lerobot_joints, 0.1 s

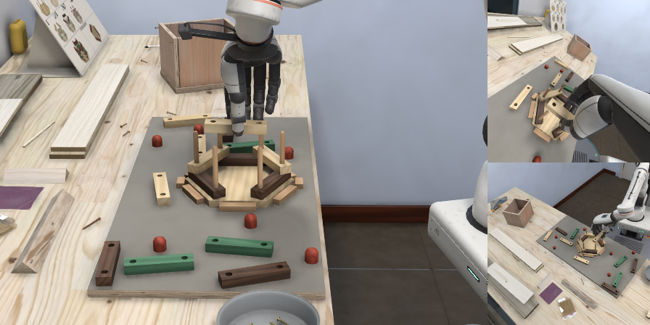R joints -1 9 95 -68 100 76, 570 -125 184, 2 -1 -100, -14 -99 1, 21, tips 22 45 176, 30 89 178, 6 87 178, -18 84 172, -39 86 155. Torso joints 326. Base. Camera 829 1246 736, -18 -89 -42, -98 20 -1
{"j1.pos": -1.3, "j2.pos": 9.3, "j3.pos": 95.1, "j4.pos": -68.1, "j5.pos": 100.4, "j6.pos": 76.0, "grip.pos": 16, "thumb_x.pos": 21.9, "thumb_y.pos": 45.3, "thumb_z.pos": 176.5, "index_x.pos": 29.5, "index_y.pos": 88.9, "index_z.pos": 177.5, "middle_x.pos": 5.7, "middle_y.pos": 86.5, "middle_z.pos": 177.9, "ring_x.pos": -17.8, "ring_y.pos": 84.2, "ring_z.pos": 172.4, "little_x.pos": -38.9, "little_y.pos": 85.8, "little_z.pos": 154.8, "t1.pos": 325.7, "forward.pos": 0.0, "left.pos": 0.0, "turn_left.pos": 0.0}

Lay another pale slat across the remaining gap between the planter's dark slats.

{"j1.pos": -1.2, "j2.pos": 9.8, "j3.pos": 96.5, "j4.pos": -67.6, "j5.pos": 99.2, "j6.pos": 77.5, "grip.pos": 4, "thumb_x.pos": 20.9, "thumb_y.pos": 56.3, "thumb_z.pos": 173.5, "index_x.pos": 29.2, "index_y.pos": 82.7, "index_z.pos": 175.7, "middle_x.pos": 5.8, "middle_y.pos": 82.4, "middle_z.pos": 176.5, "ring_x.pos": -17.6, "ring_y.pos": 83.8, "ring_z.pos": 172.8, "little_x.pos": -38.9, "little_y.pos": 86.6, "little_z.pos": 154.8, "t1.pos": 325.7, "forward.pos": 0.0, "left.pos": -0.1, "turn_left.pos": 0.0}
